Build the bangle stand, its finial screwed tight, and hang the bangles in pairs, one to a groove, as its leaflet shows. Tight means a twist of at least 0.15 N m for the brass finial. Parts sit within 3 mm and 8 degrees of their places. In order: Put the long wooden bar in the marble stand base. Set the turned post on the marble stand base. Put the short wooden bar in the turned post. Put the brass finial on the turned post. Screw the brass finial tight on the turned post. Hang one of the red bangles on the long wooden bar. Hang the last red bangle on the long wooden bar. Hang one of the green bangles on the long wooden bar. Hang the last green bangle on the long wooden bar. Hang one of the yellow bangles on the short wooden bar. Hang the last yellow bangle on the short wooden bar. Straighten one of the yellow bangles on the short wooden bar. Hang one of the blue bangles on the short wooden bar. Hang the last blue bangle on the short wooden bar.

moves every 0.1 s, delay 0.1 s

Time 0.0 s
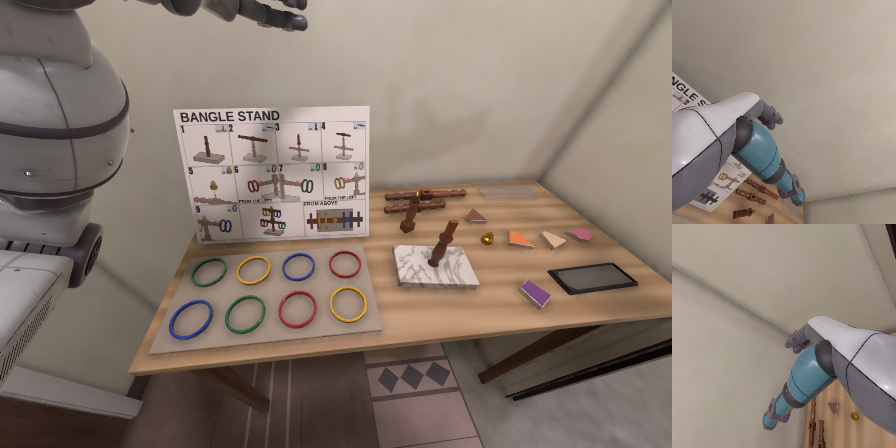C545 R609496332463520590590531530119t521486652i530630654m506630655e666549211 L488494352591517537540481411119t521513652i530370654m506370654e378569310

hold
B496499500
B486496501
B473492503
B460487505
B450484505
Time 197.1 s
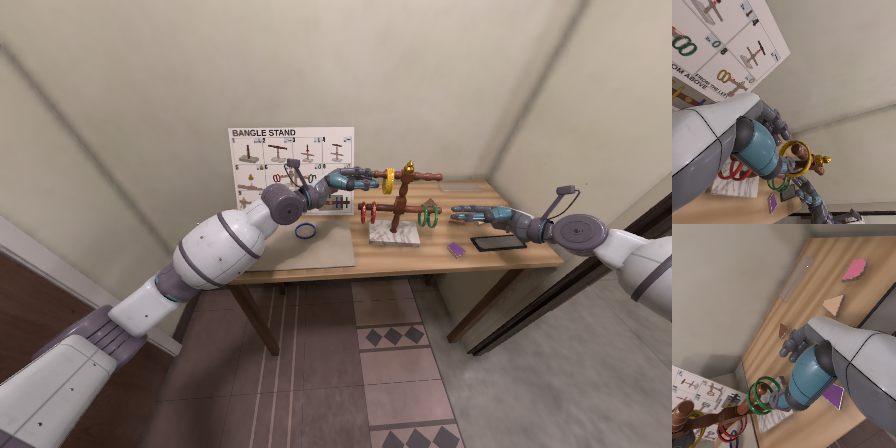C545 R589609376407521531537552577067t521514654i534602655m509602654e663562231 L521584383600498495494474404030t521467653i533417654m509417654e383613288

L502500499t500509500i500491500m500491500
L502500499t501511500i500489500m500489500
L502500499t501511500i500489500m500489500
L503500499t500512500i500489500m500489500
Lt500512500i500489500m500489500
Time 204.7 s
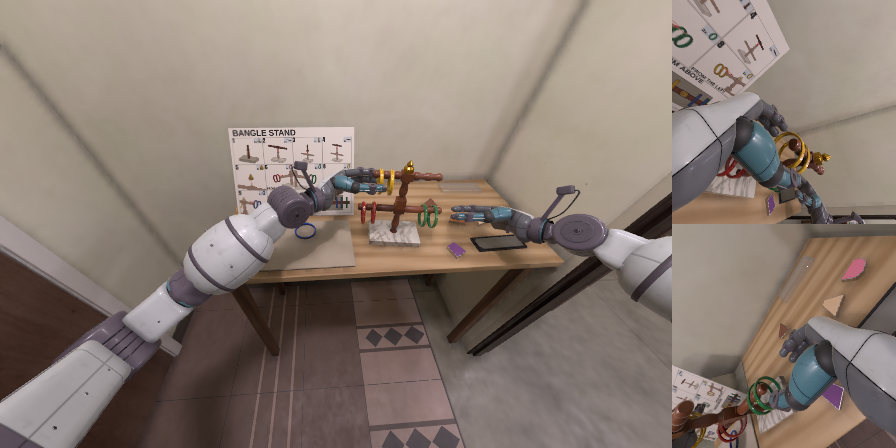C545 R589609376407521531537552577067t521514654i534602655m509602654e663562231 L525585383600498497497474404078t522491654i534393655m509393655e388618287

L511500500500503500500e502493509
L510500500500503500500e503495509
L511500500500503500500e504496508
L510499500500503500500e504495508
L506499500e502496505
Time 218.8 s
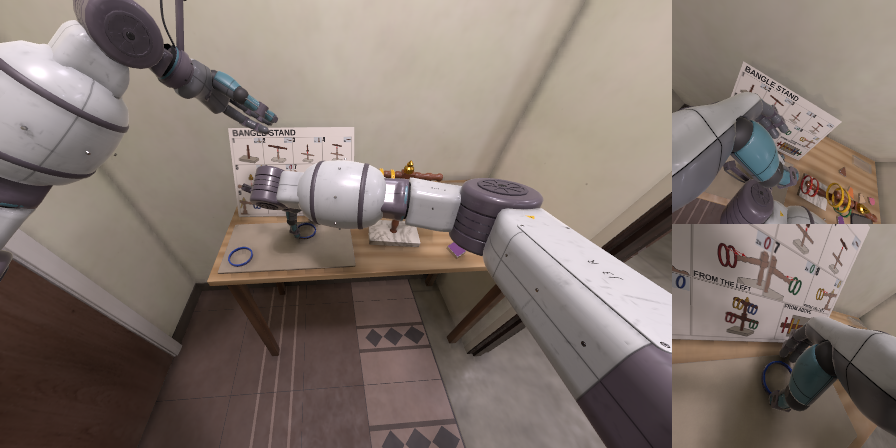C545 R471627384500600500556500583068t521514653i534602655m509602654e565564325 L456545387581558508541453422068t522486653i533397654m509398655e354566294

Rt500508500i500493500m500493500
Rt500511500i500490500m500490500
Rt500511500i500489500m500489500
Rt500511500i500489500m500493500
Rt500510500i500501500m500502500
R500502500t501501499i499499499m500498499
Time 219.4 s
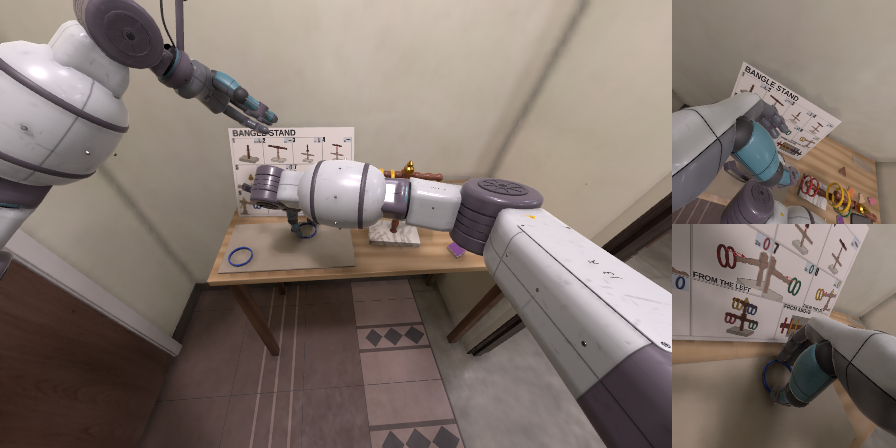C545 R471627384500600500556500583048t521523654i534589655m509593655e565564325 L456545387581558508541453422068t522486653i533397654m509398655e354566294

Rt501506498i499497499m500495498
Rt501510498i499493499m500491498
Rt501512498i499493499
hold
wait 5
R502492497499500501500
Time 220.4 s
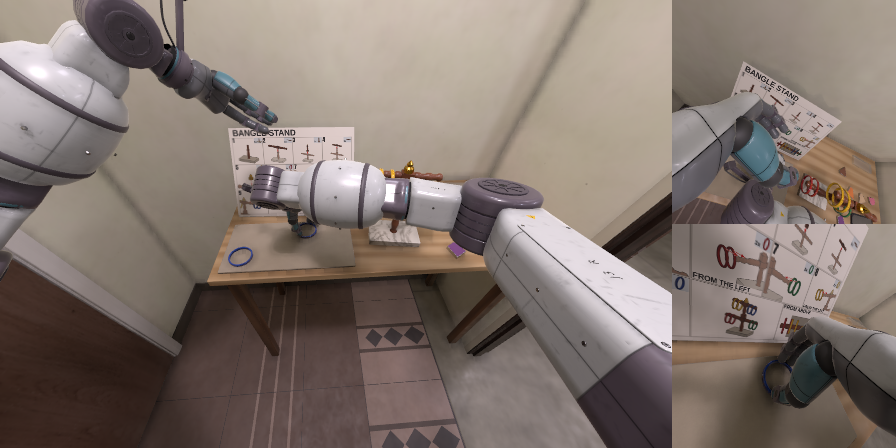C545 R471627384500600501556499583047t521523653i533588654m509593655e565564325 L456545387581558508541453422068t522486653i533397654m509398655e354566294

R507483493500500503500
R518481485501501508500e534496494
R529486476502502512500e552503487
R537490469502502515500e564510479
R541494464502502517500e571517470
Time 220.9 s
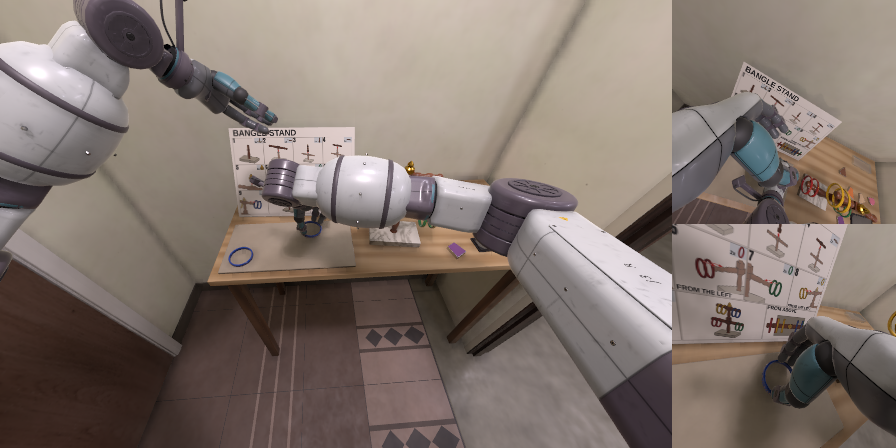C545 R478620378489599503557504582047t521523653i533588654m509593655e579564322 L456545387581557509541453422068t522486653i533397654m509398655e354566293

R543494463502503519500e573517462
R544494463502503519500e572516455
R545492466502503518500e570511450
R547491469502503518500e569505444
R549490474502503519500e568501436
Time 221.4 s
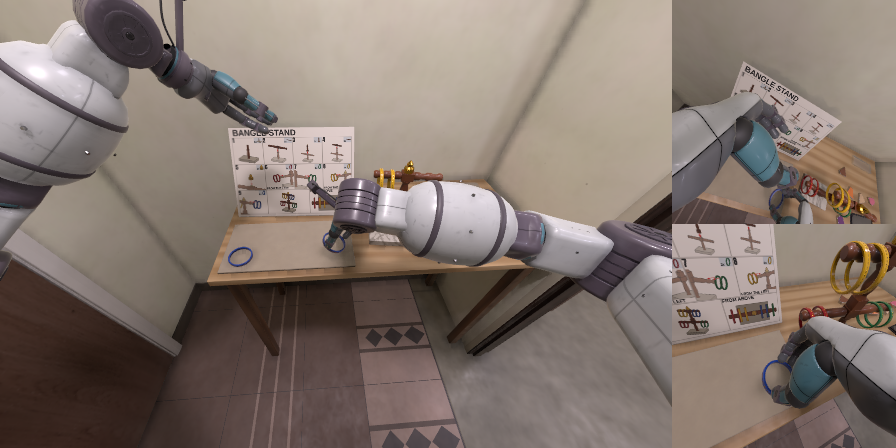C545 R500616359458590509558519580047t521523653i533588654m509593655e617572300 L456545387581558509541453422068t522486653i533397654m509398655e354566294

R551488479502503519500e565496430
R552486484502502518500e559488428
R553484488502502518500e553481426
R553483493502502518500e546476426
R553482496502503517500e537472430
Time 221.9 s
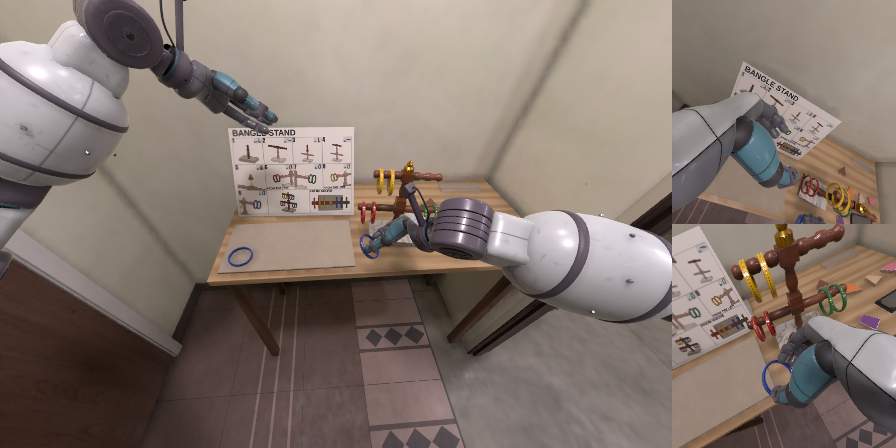C545 R526608348431571516553533578047t521523653i533588654m509593655e650567264 L456544387581558509541453422068t522486653i533397654m509398655e354566294

R553481500502503516500e530470435
R552481503503502516500e523469441
R551480507503502515500
R551480510502502515500
R549480515502503514500
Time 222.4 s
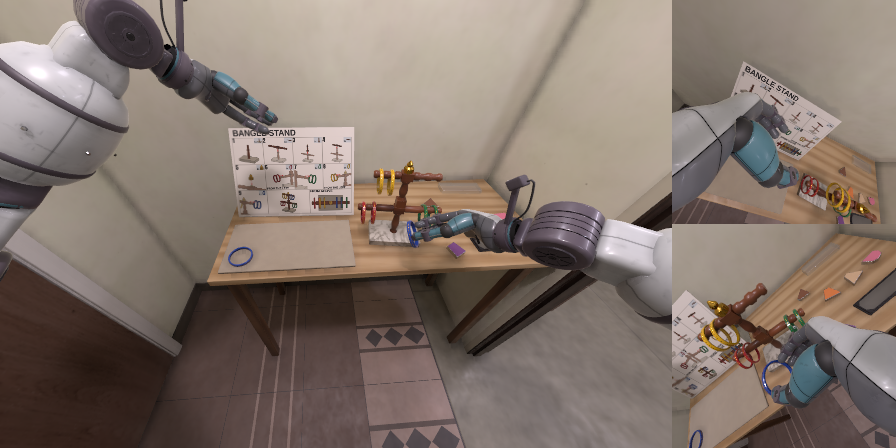C545 R553597349415547522545544578047t521523653i533588654m509593655e664552231 L456545387581558508541453422068t522486653i533397654m509398655e354566294

R547479520502503513500
R541478527502502512500
R534479535502502511500
R522482543502502508500
R512485546501501505500
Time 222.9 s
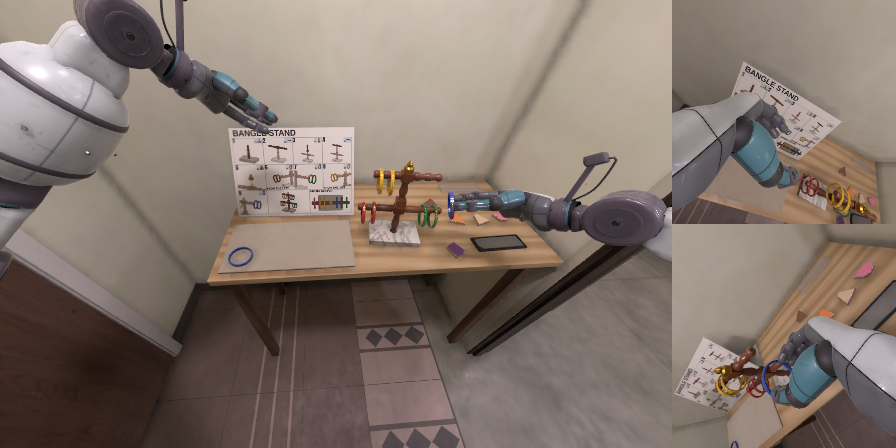C545 R575584361407525526536551578047t521523653i533588654m509593655e666547223 L456545387581558509541453422068t522486653i533397654m509398655e354566294

R503489541e493510533
R499492531500501501500e494506526
R498495516
hold
hold
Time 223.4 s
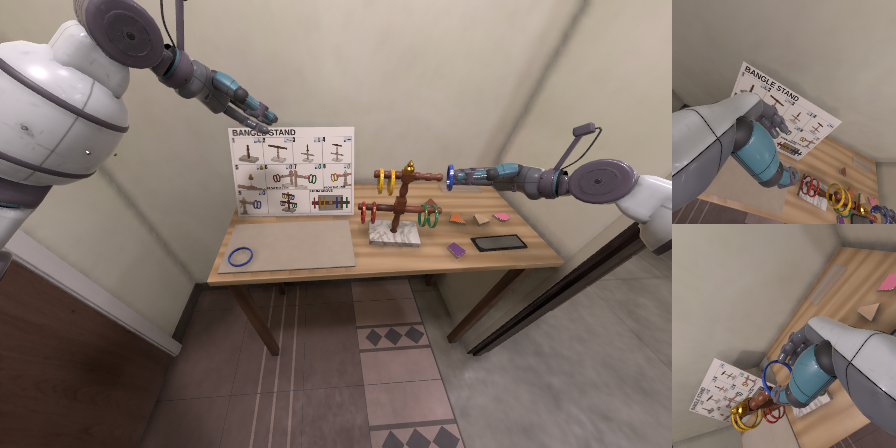C545 R578578380406521527534552578047t521523653i533588654m509593655e663552237 L456545387581558508542453422068t522486653i533397654m509398655e354566293

hold
hold
hold
hold
R494501501501497502500
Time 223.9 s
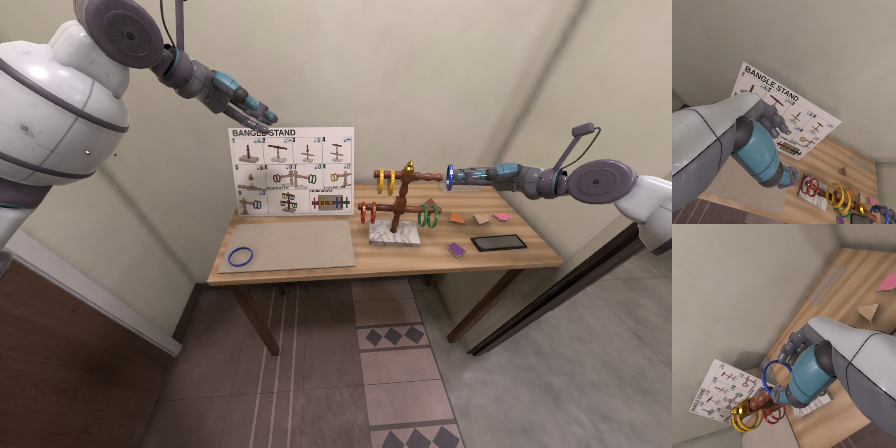C545 R578578380406521528534552578047t521523653i533588654m509593655e663552237 L456545387581558508541453422068t522486653i533397654m509398655e354566294

R489501502501495505500
R487501504501494507500
R487499505501494507500
R490499505501496505500
R495499505
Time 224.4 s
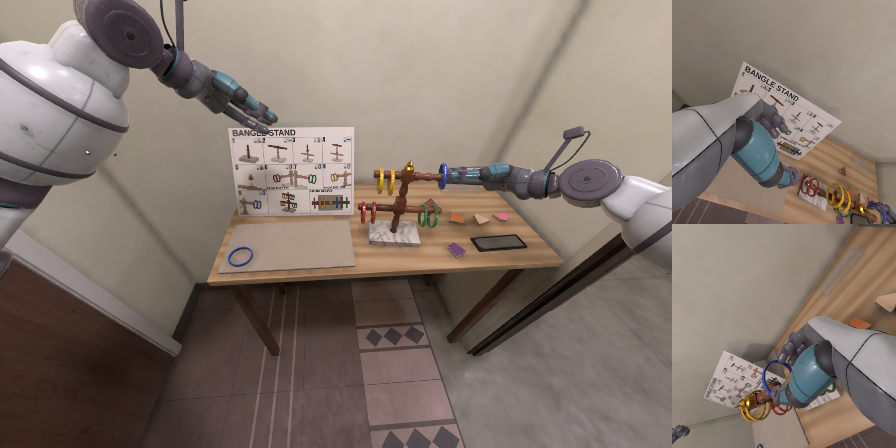C545 R573578381403512520523553581047t521523653i533588654m509593655e661557241 L456545387581558508542453422068t522486653i533397654m509398655e354566294

R498500504500499501500
R500500504
R500501503500500500500
hold
hold
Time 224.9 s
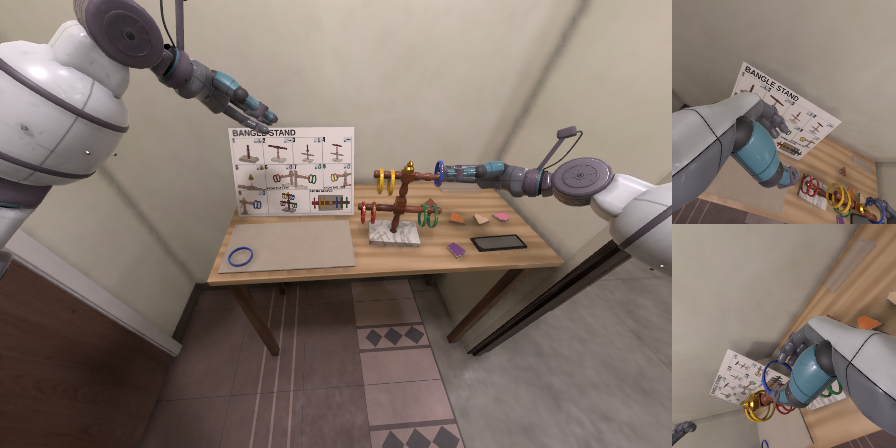C545 R572578383402510518520553582047t521523653i533588654m509593655e660559243 L456545387581558508541453422068t522486653i533397654m509398655e354566294

R500499500
hold
hold
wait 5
R500501499
R497501494500499501500
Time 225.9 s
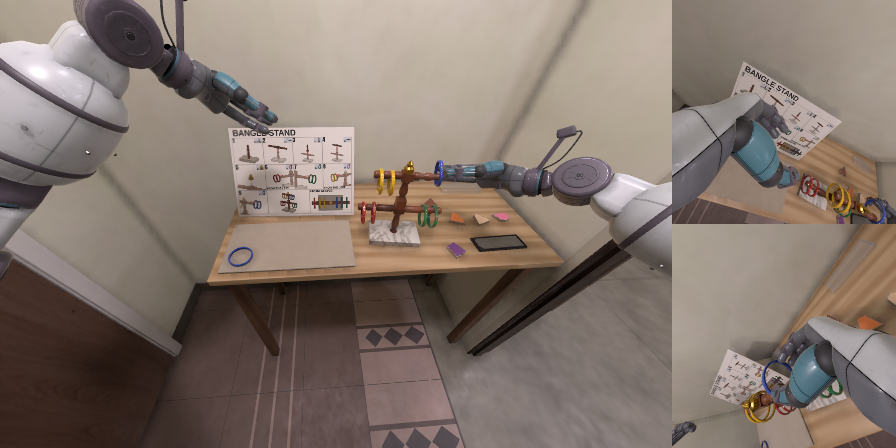C545 R571577383402510518520553582047t521523653i533588654m509593655e660559243 L456545387581558508541453422068t522486653i533397654m509398655e354566294

R493502488500498502500
R486505491501496504500
R479507498501495506500
R477510502501494506500
R481510503501495505500
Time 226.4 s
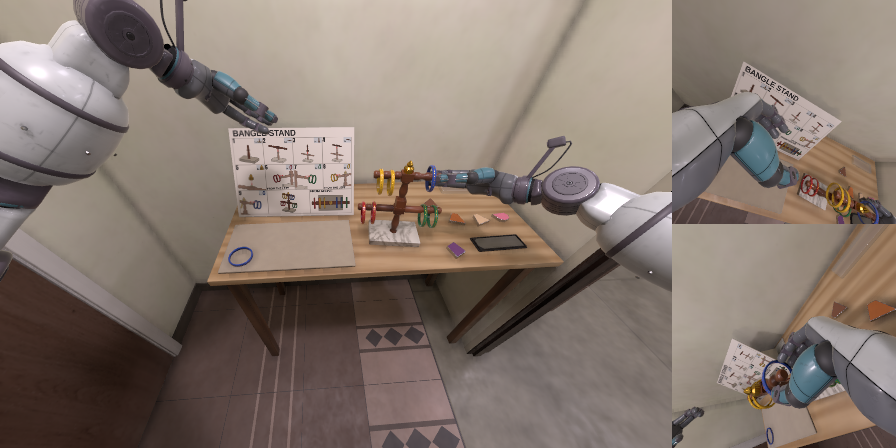C545 R564580380401503512512554584047t521523653i533588654m509593655e659563244 L456545387581558509541453422068t522486653i533397654m509398655e354566294

R488510501501497504500
R495509500e497506503
Rt501509498i500498499m500495498
Rt501501499i500504500m500500499
R500501500t501496500i500509500m500504500
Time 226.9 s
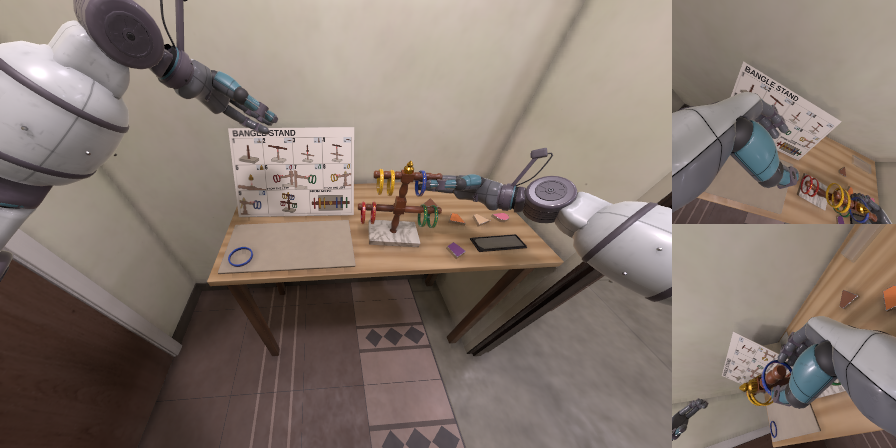C545 R560584380400498508506553585047t521523653i533588654m509593655e657569247 L456545387581558508541453422068t522486653i533397654m509398655e354566294

Rt500495500i500509500m500504500
Rt500494500i500506500
Rt500497500
Rt500499500
hold
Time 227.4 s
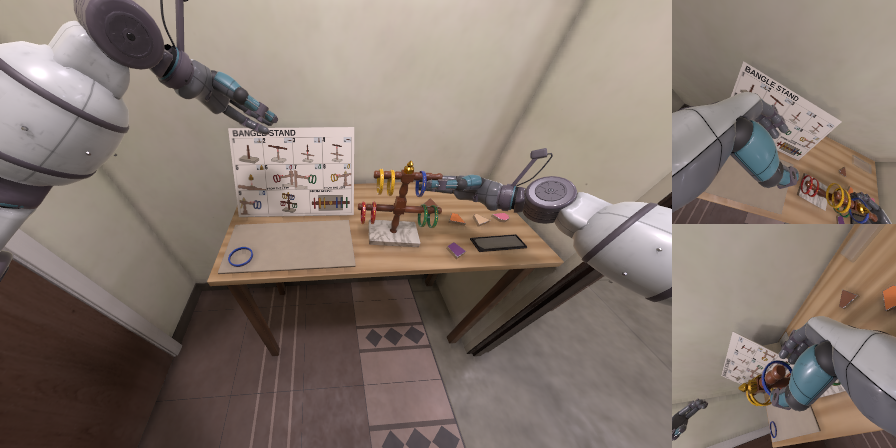C545 R560584380400498508506553585059t521518653i533597654m509597654e657569247 L456545387581558508541453422068t522486653i533397654m509398655e354566294

hold
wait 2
R511500499t500497500i500504500m500504500 L485500502
R521500498t500496500i500505500m500505500 L469500503500501500500
R524498497500501498500 L464499502
R521497496499503497500 L468500502
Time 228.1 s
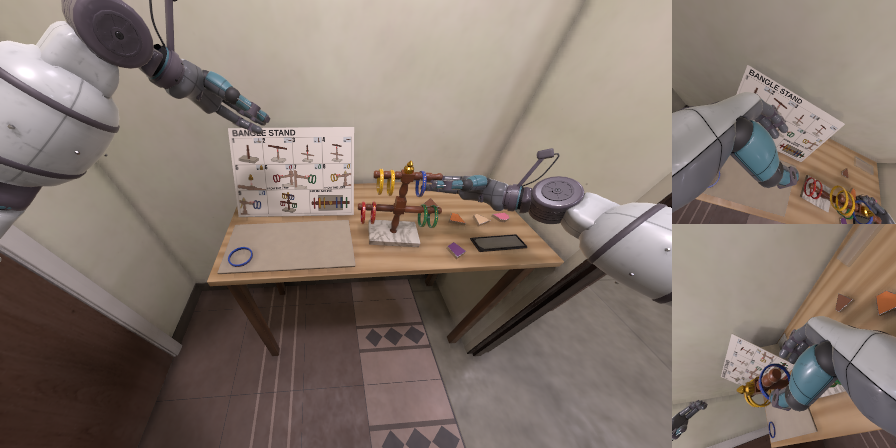C545 R564584380400499508506553585064t521516653i533600654m509601654e657569244 L449545388581558508541453422068t522486653i533397654m509398655e351565290

R521495495498507494500 L481500502
R520494495498510490500
R521492493498512488500
R518493489498512487500
R503496478500506485500
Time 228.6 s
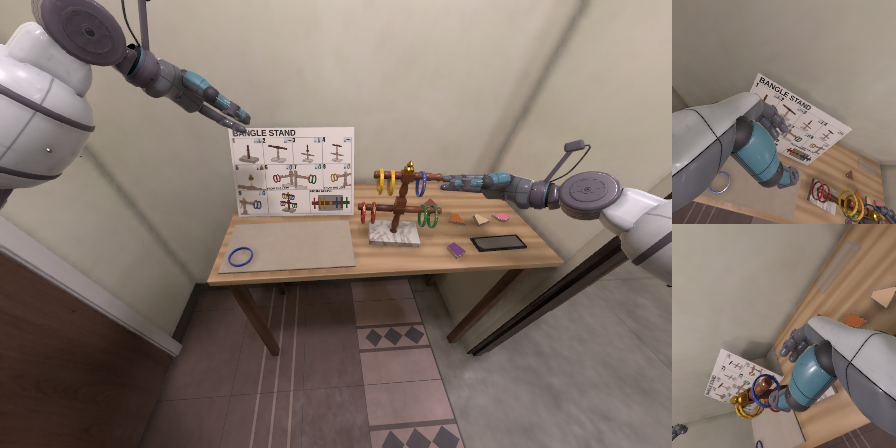C545 R576582377403513522526553581067t521514653i533602654m509602654e663556236 L441545388581558508541453422068t522486653i533397654m509398655e348565286

R486502467501499483500
R476507462501495483500
R471508462501492483500
R464509467501491483500
R458509475501491483500e497502516
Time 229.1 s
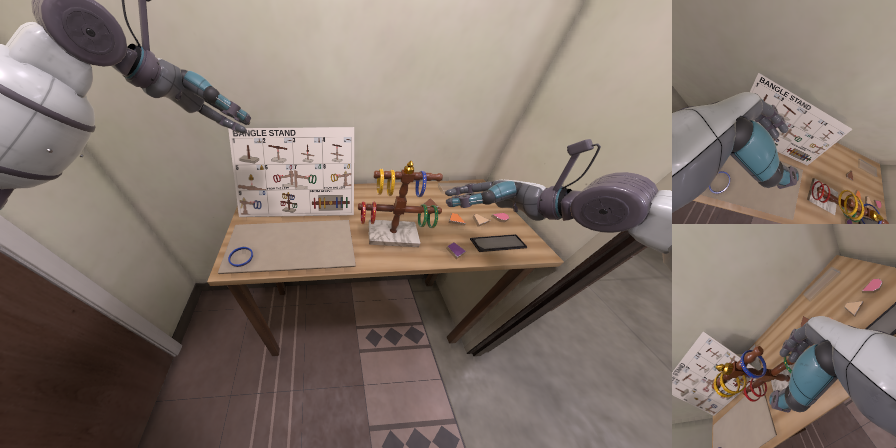C545 R569584361411540523540542582067t521514653i533602654m509602654e666548227 L441545388581558508541453422068t522486653i533397654m509398655e348565286

R451509482500491483500 Le497496498
R447509486500491483500
R446509490501491484500
R446509493501492484500
R445509495501492485500e474517560
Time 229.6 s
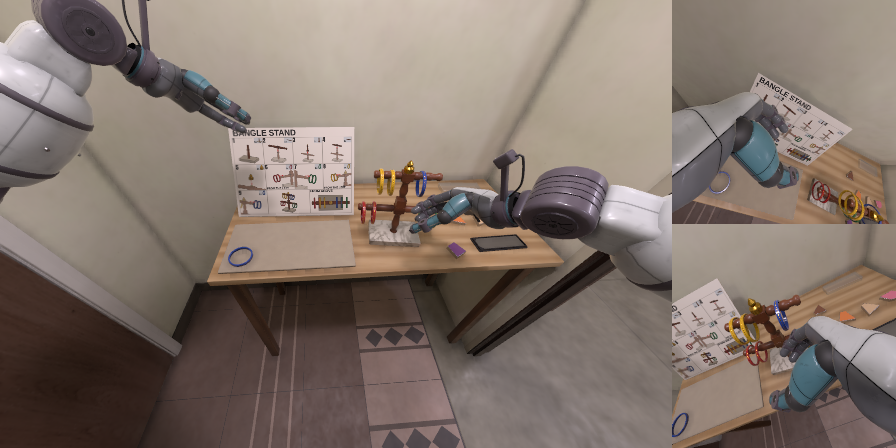C545 R544590350426566511537528589068t521514653i533602654m509602654e661553244 L441545388581558508541453422068t522486653i533397654m509398655e347563286

R444509496501492485500e467515564
R444509498501493485500e463512565
R443509499501493486500e455509566
R443509499501493486500e451506564
R444509500501493485500e445503562
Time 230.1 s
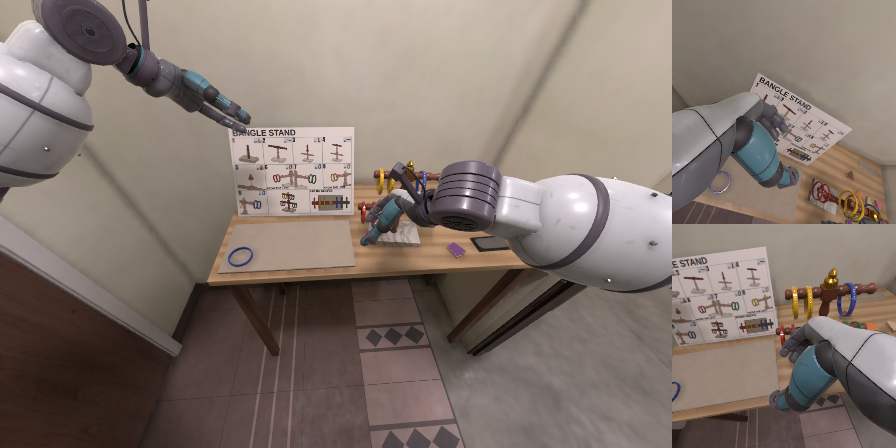C545 R515596348446584504531516594068t521514653i533602654m509602654e643561278 L441545388581558508541453422068t522486653i533397654m509398655e347563286

R444509500501493486500e441500558
R444509500501493486500e438498553
R445509500501494486500e436497548
R444508501501494487500e433494543
R444509502501494488500e433493537
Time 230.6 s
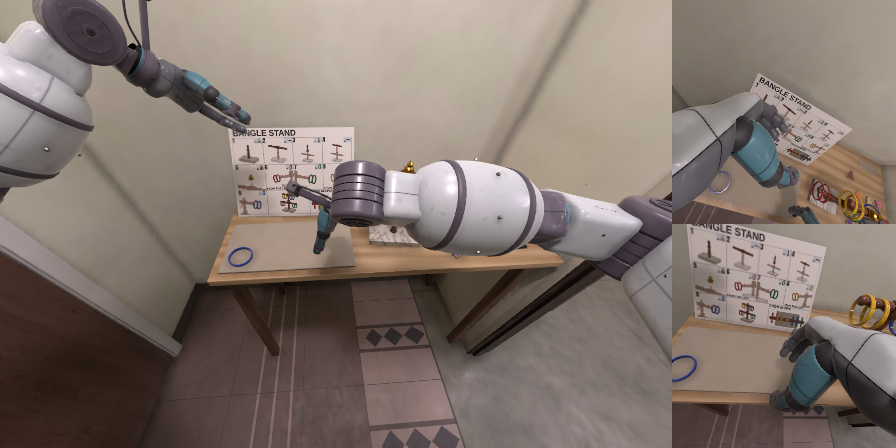C545 R485602348469595500522508597068t521514653i533602654m509602654e611561308 L441545388581558508541453422068t522486653i533397654m509398655e347563286

R444508503501494489500e432492531
R445508503502494489500e432491526
R445508504502495490500e433493520
R445508506501496492500e435494515
R446508507501496493500e437495510
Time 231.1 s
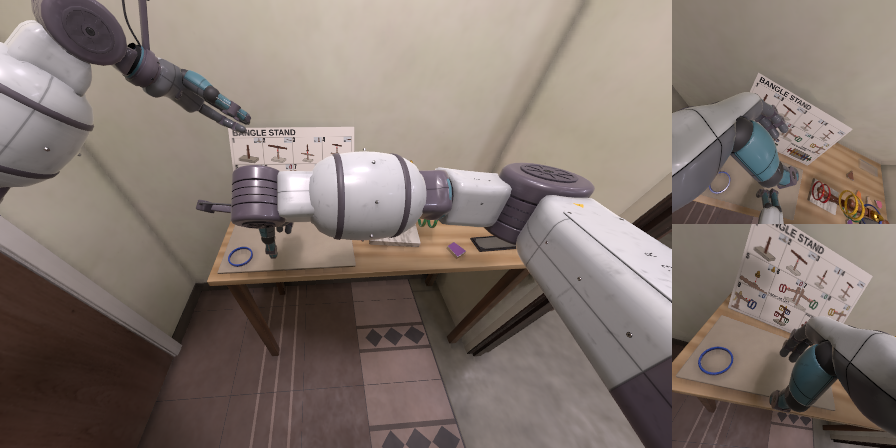C545 R456607350491600499513502599068t521514653i533602654m509602654e573557325 L441545388581558508541453422068t522486653i533397654m509398655e347563286

R447508509501497494500e440497506
R449506512501498497500e445496503
R458505511501499499500
R470503509
R485501506
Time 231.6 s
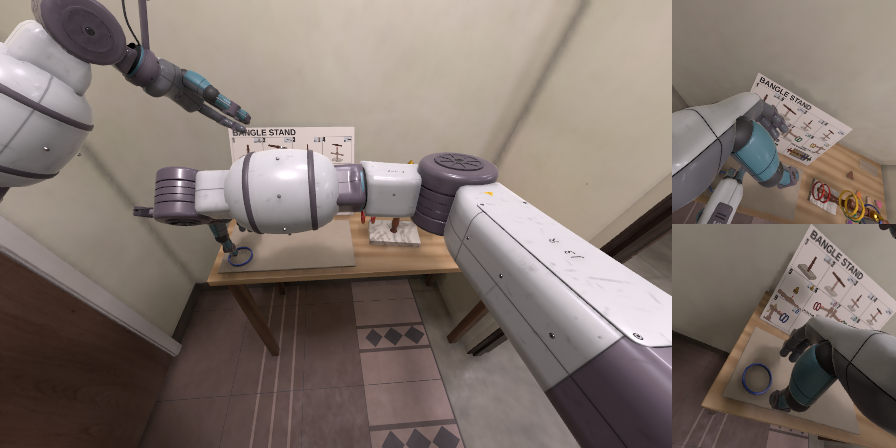C545 R429610355501600499508501600068t521514653i533602654m509602654e542554328 L441544388581558508541453422068t522486653i533397654m509398655e348563286

hold
hold
hold
hold
hold
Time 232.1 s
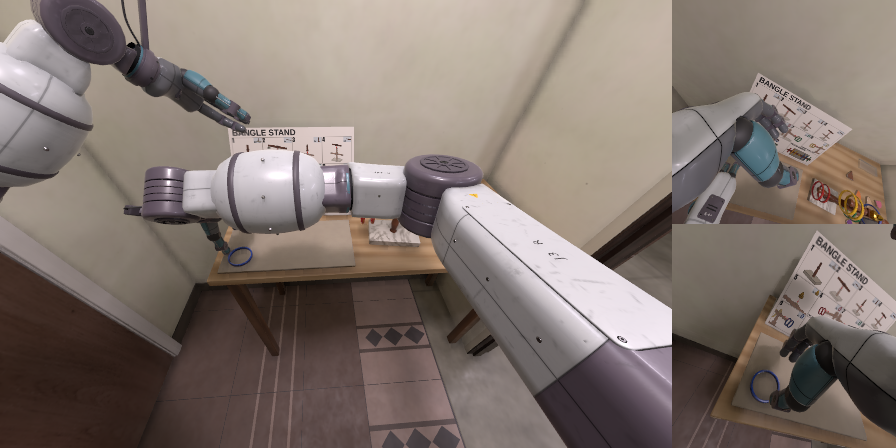C545 R425611356500600500508500600068t521514653i533602654m509602654e538555327 L441544388581558508541453422068t522486653i533397654m509398655e347563286

hold
R499512500
R498523501
R498527501e498510498
R499524500e498509498
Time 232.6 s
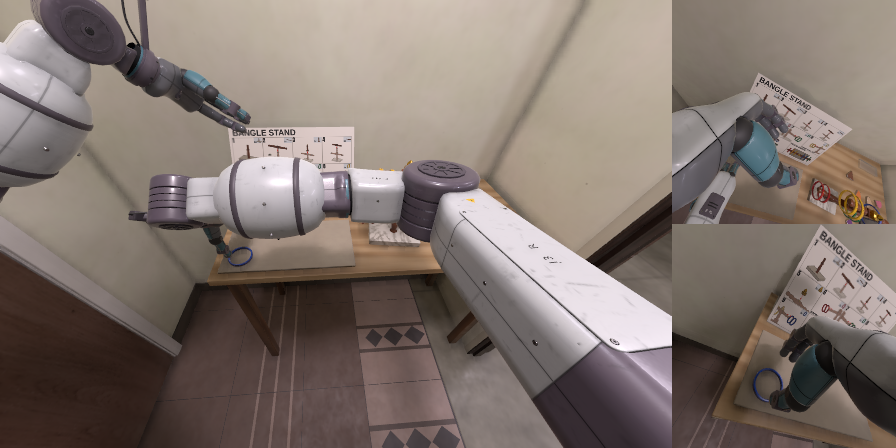C545 R424615357500600500508500600068t521514653i533602654m509602654e538558327 L441544388581558508541453422068t522486653i533397654m509398655e347563286

R499518500e499509498
R500514500
R500511500e500511497
R500511500e500515496
R500507500e500510498
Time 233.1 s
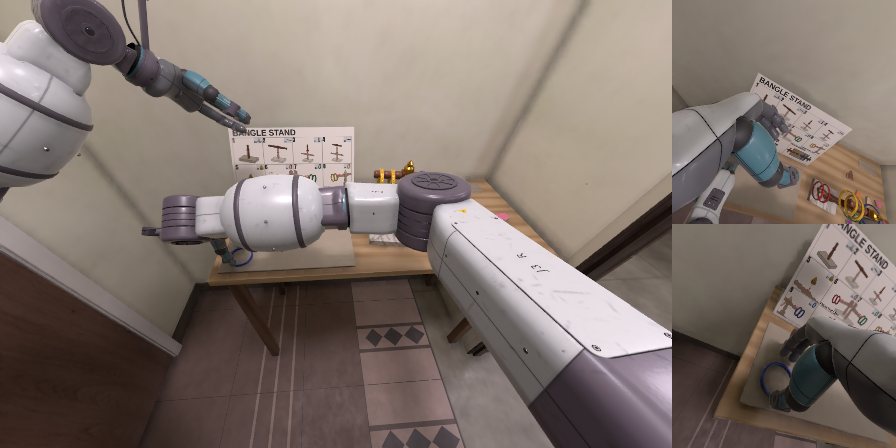C545 R424625357500600500508500600068t521514653i533602654m509602654e537563326 L441545388581558508541453422068t522486653i533397654m509398655e347563286

Re500504499
hold
Rt500503500i500498500m500498500
Rt500507500i500495500m500495500
Rt500510500i500491500m500492500
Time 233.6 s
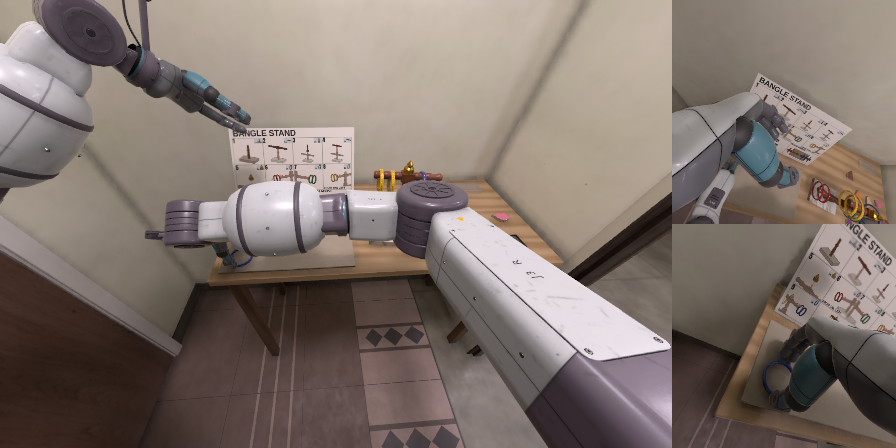C545 R424627357500600500508500600067t521515653i533602654m509602654e537566325 L441545388581558508541453422068t522486653i533397654m509398655e347563286

Rt500512500i500490500m500490500
Rt500510500i500489500m500489500
Rt500509500i500489500m500501500
Rt501500500i500501500m500498499
Rt501505499i500501500m499496499
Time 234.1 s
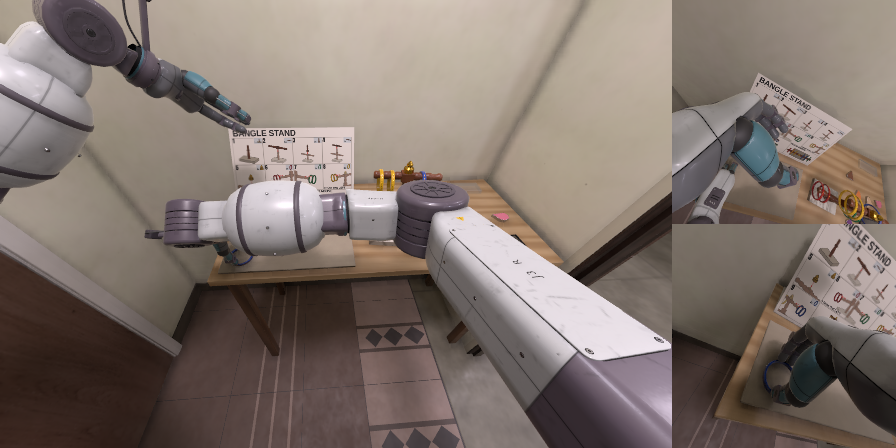C545 R424627357500600500508500600047t521524654i534589655m510594655e537566325 L441545388581558508541453422068t522486653i533397654m509398655e347563286

Rt501510498i499498499m499493498
Rt501512498i499497499m499492498
hold
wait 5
R503492499500500501500
R508482498500501502500
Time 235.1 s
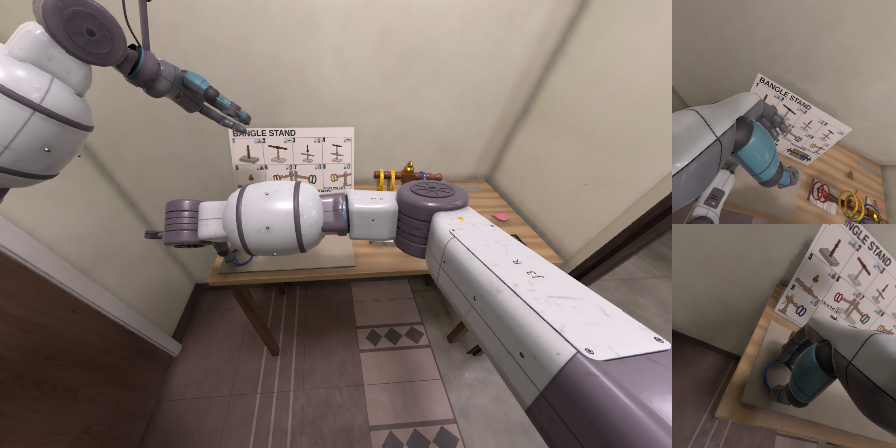C545 R424627357500600500508500600047t521525653i533590654m509595655e538566325 L441545388581558508541453422068t522486653i533397654m509398655e347563286

R519478496499503506500
R531481493498504510500e543502501
R543484491498506513500e558507497
R549484489498507515500e566511492
R552484489498507515500e570514486
